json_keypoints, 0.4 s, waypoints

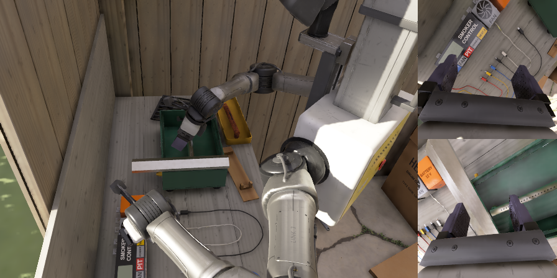R 454 160 193, 33 27 -91, 52 -85 -7, 69. L 239 482 249, 40 -23 -89, -20 -97 16, 94. Base. Camera -161 768 965, 47 -58 -66, -74 -67 6
{"right": {"points": [414.7, 127.2, 301.5, 431.0, 197.6, 195.9, 477.0, 121.8, 189.9]}, "left": {"points": [191.0, 509.7, 355.4, 227.6, 427.2, 258.0, 250.5, 537.4, 239.8]}, "base": [0.0, 0.0, 0.000]}

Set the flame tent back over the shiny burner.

{"right": {"points": [387.8, 156.3, 302.6, 388.0, 228.5, 196.1, 459.5, 169.2, 196.5]}, "left": {"points": [191.0, 509.9, 355.5, 227.6, 427.3, 258.1, 250.4, 537.6, 239.9]}}
